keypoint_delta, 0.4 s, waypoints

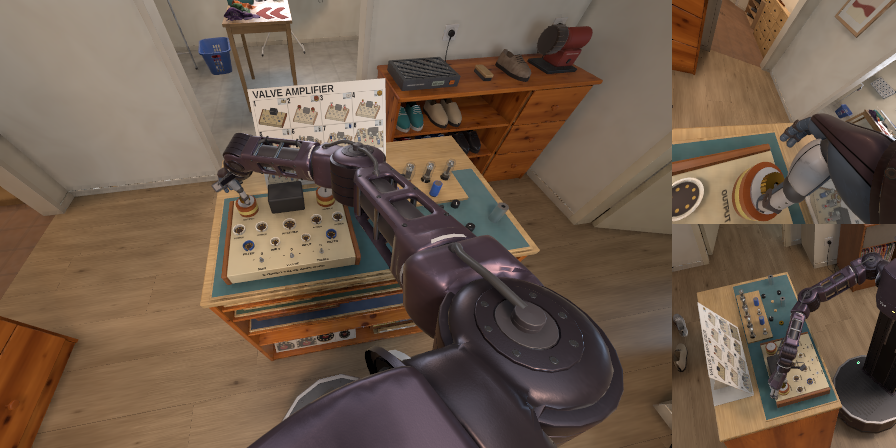R -277 505 490, 0 100 -1, -76 1 64, 69, tips 11 -5 104, 20 77 105, 6 77 106, -8 33 56, -18 33 50. Base. Head -35 53. Camera 614, 0 79 61, 100 0 0

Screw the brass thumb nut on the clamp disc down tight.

R489500516484502506503499490t501514501i500501501m500500500r500500500l500500500 B500500501 E502500
